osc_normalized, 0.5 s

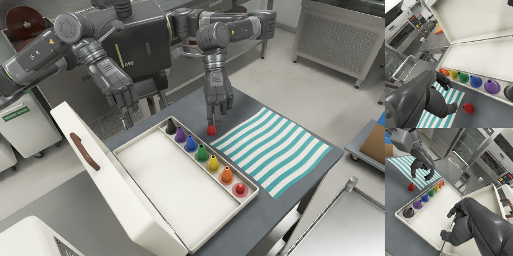R 470 -96 1081, 0 0 -100, 90 43 0, 21, tips 15 22 124, 15 72 125, 6 43 74, -10 40 66, -21 39 59. L 537 127 1001, 1 0 -100, -94 33 -1, 38, tips 15 -20 125, 24 -73 126, 7 -74 125, -10 -40 64, -22 -39 57. Base. Camera 1027 -93 1508, -67 21 -72, 37 92 -8

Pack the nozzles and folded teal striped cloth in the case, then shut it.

[0.003, 0.003, -0.001, 0.000, 0.000, 0.000, 0.56, 0.000, 0.000, 0.000, 0.000, 0.000, 0.000, 0.000, 0.000, 0.000, 0.000, 0.000, 0.000, 0.000, 0.000, 0.000, -0.134, 0.033, -0.146, 0.013, 0.012, 0.043, 0.20, 0.000, 0.000, 0.000, 0.000, 0.000, 0.000, 0.000, 0.000, 0.000, 0.000, 0.002, 0.007, 0.003, 0.001, 0.016, 0.000, 0.000, 0.000]
